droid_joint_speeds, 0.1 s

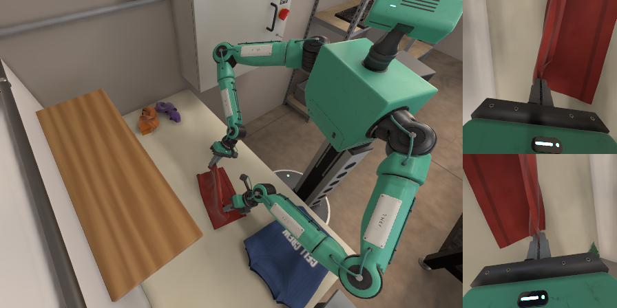R joints 74 39 -115 113 17 -58 13, 566 -135 871, 62 15 -77, 78 0 62, 2. L joints 54 40 -90 111 17 -59 -6, 576 107 872, 62 -21 -76, -77 1 -64, 3. Torso joints 741. Base. Camera 726 430 1776, -24 -53 -81, -94 35 5

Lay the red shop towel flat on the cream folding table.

[-0.24, -0.04, 0.00, 0.05, -0.41, -0.26, 0.21, 1.00, -0.21, -0.04, -0.03, 0.03, -0.46, -0.15, 0.19, 1.00, 0.000, 0.000, 0.000, 0.00]
